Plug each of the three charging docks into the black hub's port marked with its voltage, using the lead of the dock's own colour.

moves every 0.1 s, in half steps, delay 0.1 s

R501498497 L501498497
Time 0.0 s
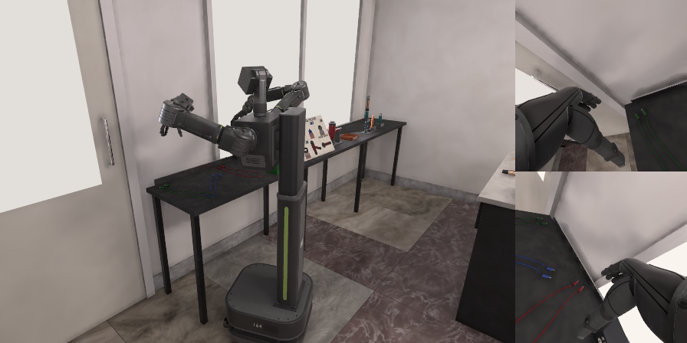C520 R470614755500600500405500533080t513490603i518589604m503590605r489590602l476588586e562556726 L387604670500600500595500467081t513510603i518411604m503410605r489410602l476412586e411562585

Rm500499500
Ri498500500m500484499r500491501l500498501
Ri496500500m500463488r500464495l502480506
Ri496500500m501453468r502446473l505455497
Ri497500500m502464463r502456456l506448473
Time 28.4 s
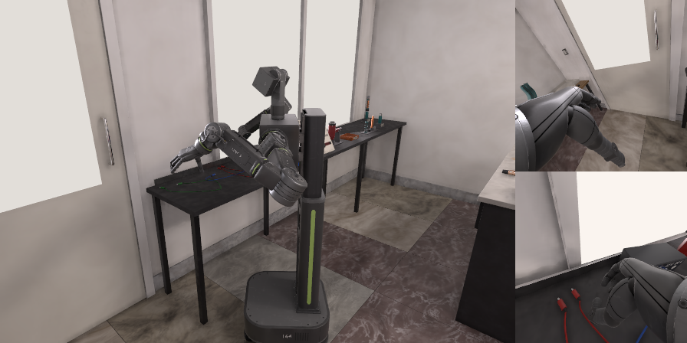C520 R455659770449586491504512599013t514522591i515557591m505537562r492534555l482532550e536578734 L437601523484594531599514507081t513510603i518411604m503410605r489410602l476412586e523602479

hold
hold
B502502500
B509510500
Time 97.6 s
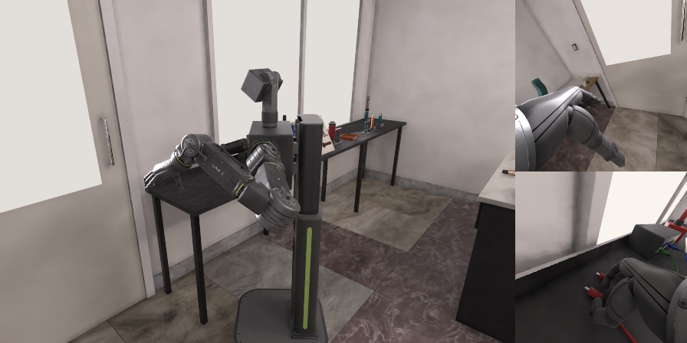C520 R434687767459590515535501594012t514522590i514557592m506537562r492533556l482533550e496621690 L426601484484594531599514507081t513510603i518411604m503410605r489410602l476412586e513602439

R500518500502500499500
hold
hold
hold
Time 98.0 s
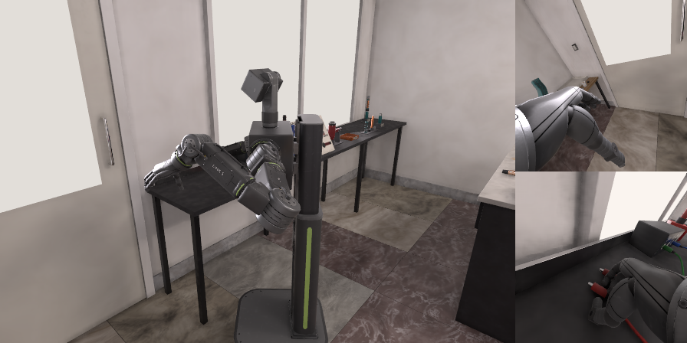C520 R434689767459590515535500594012t514522590i514557592m506537562r492533556l482533550e494623689 L427601484484594531599514507081t513510603i518411604m503410605r489410602l476412586e513602439

Rt500502500i500497500
Rt500503499i500497499
Rt501509497i502491496m500500498r500500498l500500499
Rt500501500i500499500m499500500r500501500l500499500
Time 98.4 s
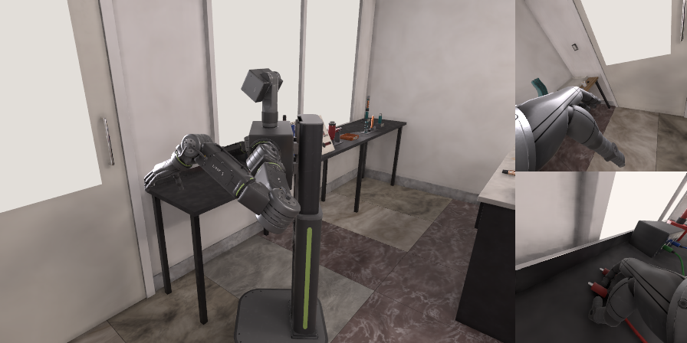C520 R434689767459590515535500594007t514525589i515553590m506537562r492533555l482533550e494623689 L427601484484594531599514507081t513510603i518411604m503410605r489410602l476412586e513602439

Rt501506498i501494498m500500499r500501499l500500499
Rt501506498i501494498m500500497r500500497l500500498
Rt501509497i502491496m500500497r500500497
Rt501513494i502487493m500500497l501500498
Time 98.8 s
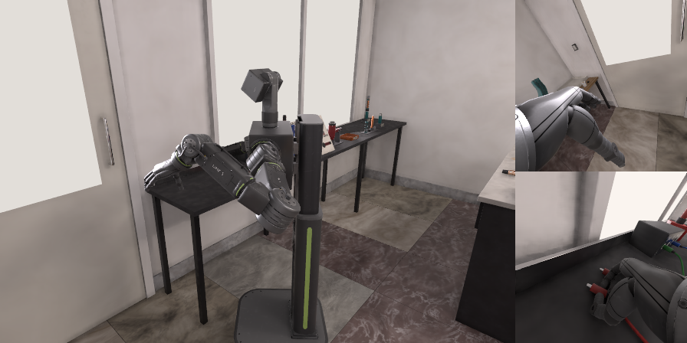C520 R434689767459590515535500594001t515529589i516550590m505537559r492534553l482533548e494623689 L426601484484594531599514507081t513510603i518411604m503410605r489410602l476412586e513602439

Rt502514493i503486492m500500497r500500498l501501498
Rt502515491i502485490r500500498
Rt503518489i502482489m500500497r500500498l500500498
Rr500500498l500500498
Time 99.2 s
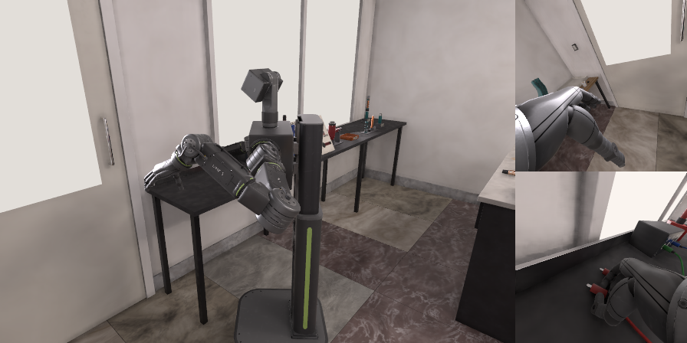C520 R434689767459590516535500594001t514530589i515550590m505537556r492534551l483534546e494623689 L426601484484594531599514507081t513510603i518411604m503410605r489410602l476412586e513602439

Rm500500498r500500498
Rt502514492i503486491m500501498r500500498l500500498
Rt502509495i502490494r500501498
Rt502507496i502491495l500501499
Rm500501499
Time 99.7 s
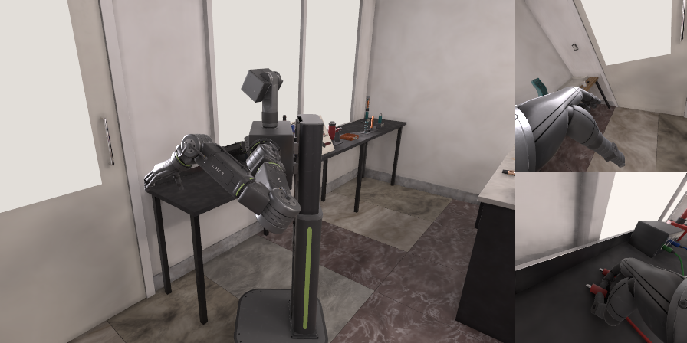C520 R434689767459590516535500594001t515529589i515549591m505538553r492534548l482534543e494623689 L426601484484594531599514507081t513510603i518411604m503410605r489410602l476412586e513602439

Rr499501499
hold
Rt501509496
Ri501491495r500501500
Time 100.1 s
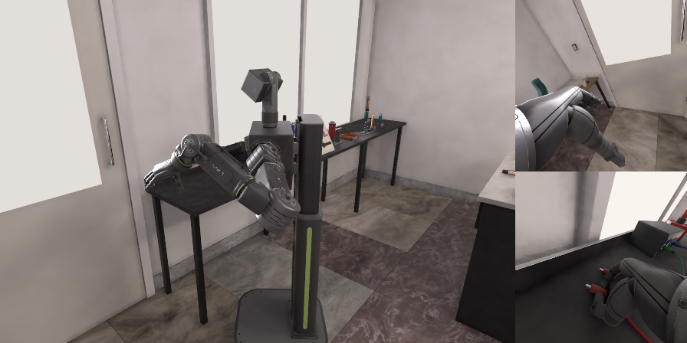C520 R434689767459590516535500594002t515529589i516549591m505538552r491535547l482535543e494623689 L426601484484594531599514507081t513510603i518411604m503410605r489410602l476412586e513602439

R502500499t501510496i501490495
hold
Rt502510495i502490494
Rt502512494i503488493
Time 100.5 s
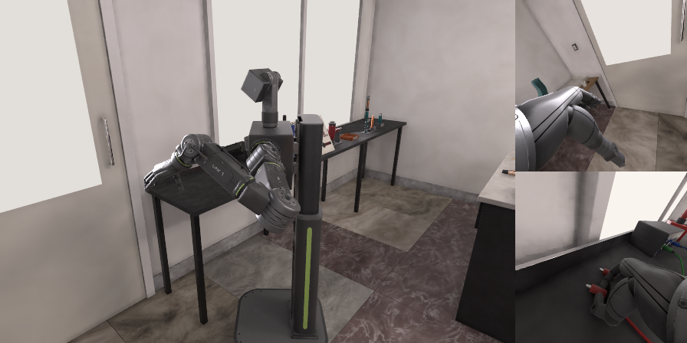C520 R434689767459590516535500594002t515529589i515549591m505538552r491536547l482535543e494623689 L426601484484594531599514507081t513510603i518411604m503410605r489410602l476412586e513602439

Rt502514492i503486491
Rt502516491i503485490
Rt503518490i504483489
R502496499t503518489i504483488
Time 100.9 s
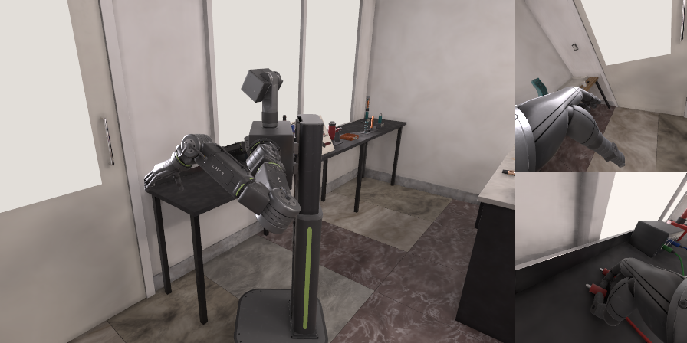C520 R434689767459590516535500594002t515529589i516549591m505538552r491536547l482535543e494623689 L426601484484594531599514507081t513510603i518411604m503410605r489410602l476412586e513602439

R504490498t503519489i504482488
R510476498500502500500i504482487
R521460497499506498500t502515492i503485491r500501499
R538444496498512496500t501510495i502489494l500501499
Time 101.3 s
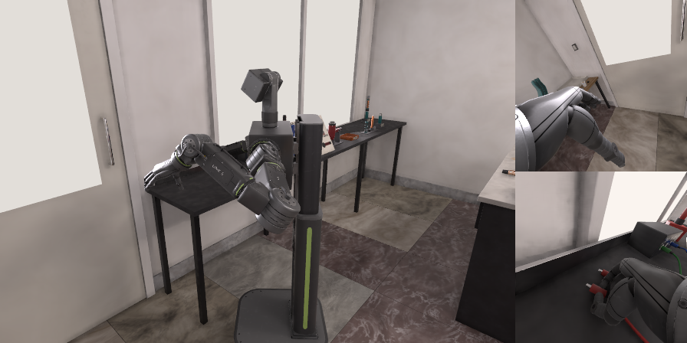C520 R435686767460590516537500593001t515530590i515549591m505538552r492536547l482535543e497620690 L426601484484594531599514507081t513510603i518411604m503410605r489410602l476412586e513602439

R559432494496520495500t501511494i502488493
R578426489495526493500t502514493i503486492
R593424483494530492500t502516491i503485490
R598424479493532490500t503518490i502483488
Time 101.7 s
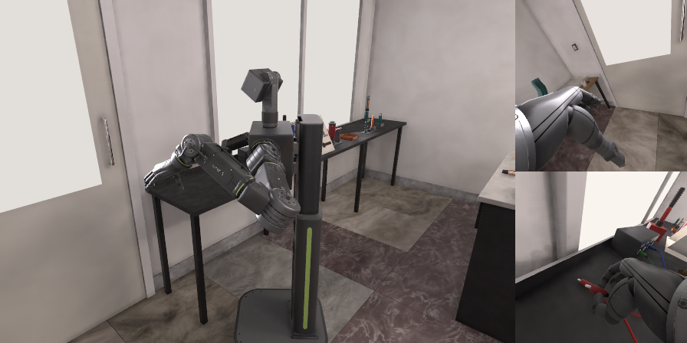C520 R447675766464591520549500587001t514529590i516549592m505538552r492537546l482536542e507604696 L427601484484594531599514507081t513510603i518411604m503410605r489410602l476412586e513602439

R598426474495530489500t504519488i504481487e504334505
R588432477497528488500e492358492
R575446482500522489500i504482487e497398488
R553462487499516492500e498436490
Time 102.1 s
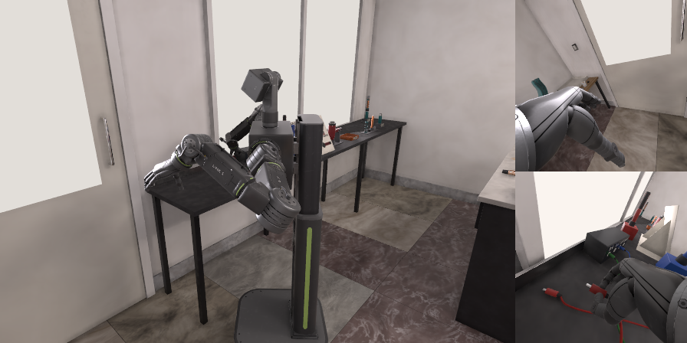C520 R461665763473593524561498579001t515530590i515549592m505538552r492537546l482536542e506580696 L426601484484594531599514508081t513510603i518411604m503410605r489410602l476412586e513602439

hold
R514490498499504498500
hold
hold
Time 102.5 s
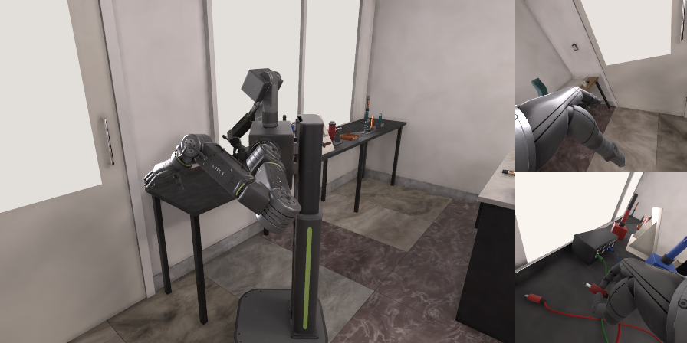C520 R465662762475594524564497577001t515530590i515549592m505538552r492537546l482536542e506576695 L426601484484594531599514507081t513510603i518411604m503410605r489410602l476412586e513602439

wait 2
B496497503
B488490508
B480483514
B474477519
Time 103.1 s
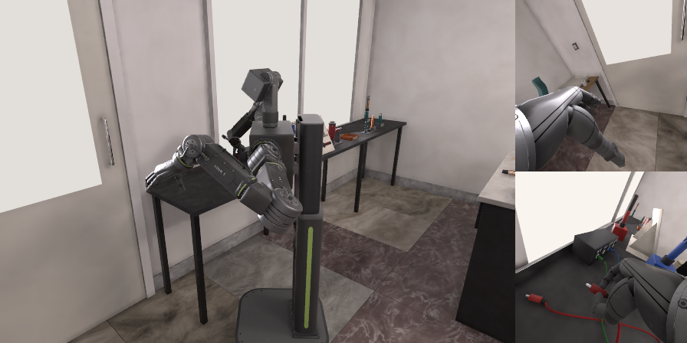C520 R464662763475594524563497578001t515530590i515549592m505538552r492537546l482536542e508576699 L430602484484594531599513509081t513510603i518411604m503410605r489410602l476412586e521602443

B467471524
B461466528
B457462532
B454458534
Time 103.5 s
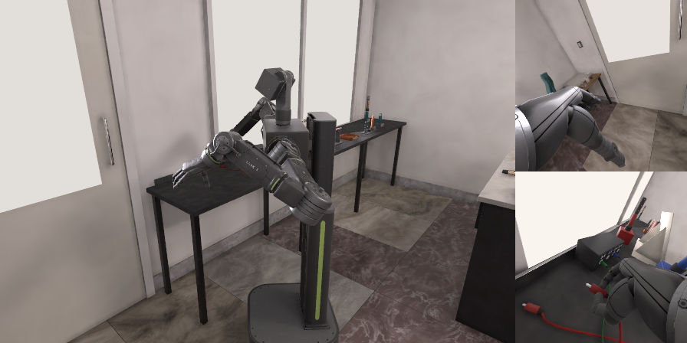C520 R466662771473594522557497582001t515530590i515549592m505538552r492537546l482536542e514576711 L454601490482594530598514517081t513510603i518411604m503410605r489410602l476412586e548602457

B451456536
B451456537
B451457536
B453458535
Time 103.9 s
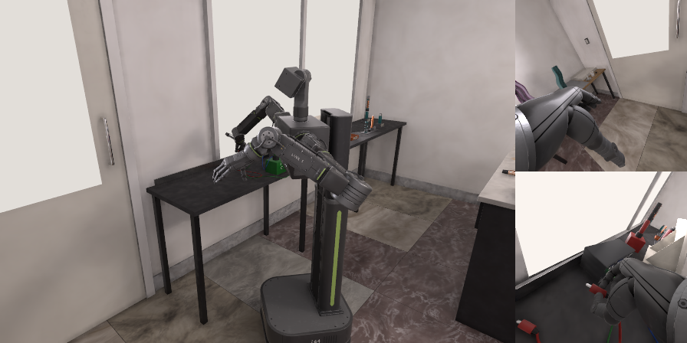C520 R465662782471594519547497588001t515530590i515549592m505538552r492537546l482536542e520576728 L485601502478594527595514527081t513510603i518411604m503410605r489410602l476412586e582602479

B456460533
B460464529
B465470525
B472475521
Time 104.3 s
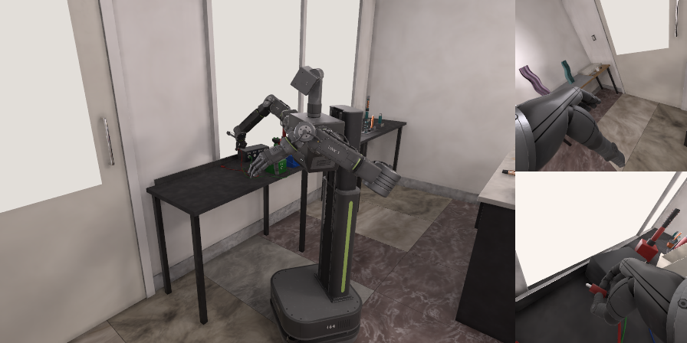C520 R464662792469594516539497592001t515530590i515549592m505538552r492537546l482536542e524576742 L510601515476594525592514536081t513510603i518411604m503410605r489410602l476412586e608602500

B479481516
B486488510
hold
hold
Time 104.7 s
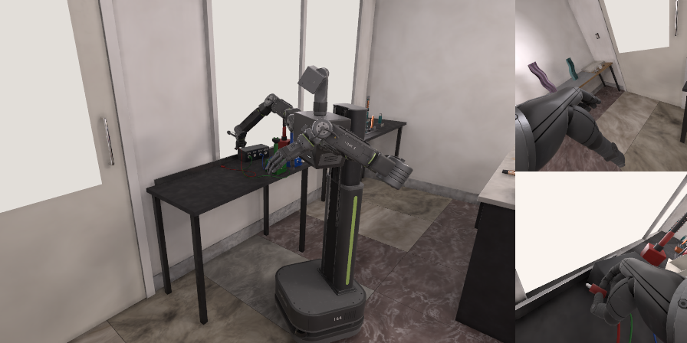C520 R463662796468594514535497594001t515530590i515549592m505538552r492537546l482536542e525576747 L521601522475594524590514540081t513510603i518411604m503410605r489410602l476412586e617602508

hold
hold
hold
hold
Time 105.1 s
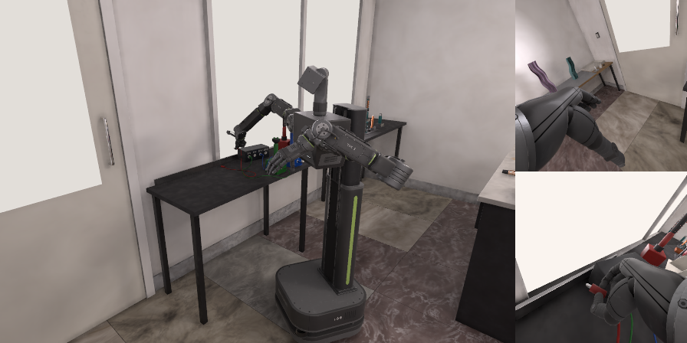C520 R463662796469594515535497594001t515530590i515549592m505538552r492537546l482536542e525576747 L520601520475594524591514540081t513510603i518411604m503410605r489410602l476412586e617602508

hold
hold
R518496505498504501500
R537494514496508502500
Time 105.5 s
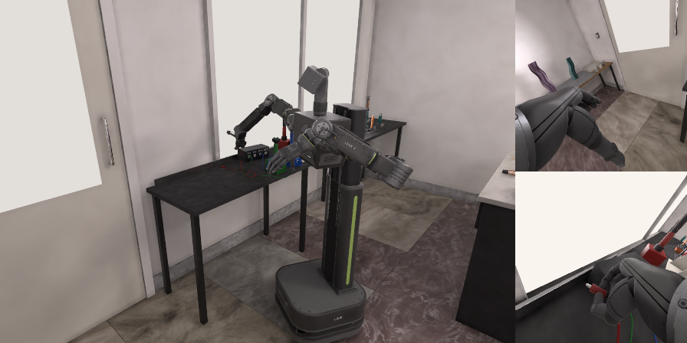C520 R463662796469594515535497594001t515530590i515549592m505538552r492537546l482536542e525576747 L520601521475594524591514540081t513510603i518411604m503410605r489410602l476412586e617602508

R568492529495516502500
R594488539493524503500
R612488547491528504500
R622492549489532505500
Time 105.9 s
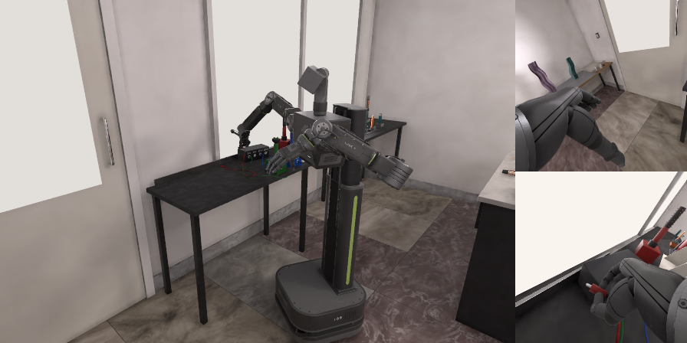C520 R474661801468594514544501590001t515530590i515549592m505538552r492537546l482536542e527569746 L520601521475594524591514540081t513510603i518411604m503410605r489410602l476412586e617602508

R625496550489532505500
R626502547488532507500
R627512545489534509500
R625524541490534511500
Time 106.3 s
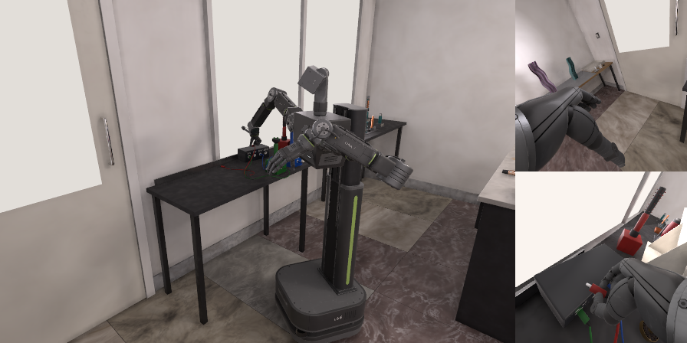C520 R495661809467593514559509580001t515530590i515549592m505538552r492537546l482536542e532565746 L521601521475594524591514540081t513510603i518411604m503410605r489410602l476412586e617602508

R618540535490532513500
R611556528489530516500
R592568521491528515500
R573570518493524514500
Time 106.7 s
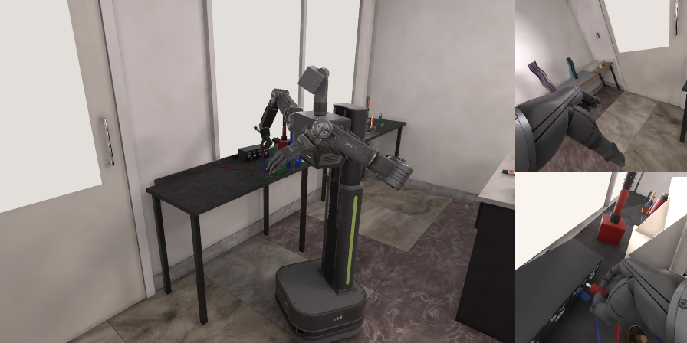C520 R514668815462591514571519567001t515530590i515549592m505538552r492537546l482536542e535569749 L521601521475594524591514540081t513510603i518411604m503410605r489410602l476412586e617602508

R550562515496518511500
R530550513i504482486
R516534511499506503500
R506520508
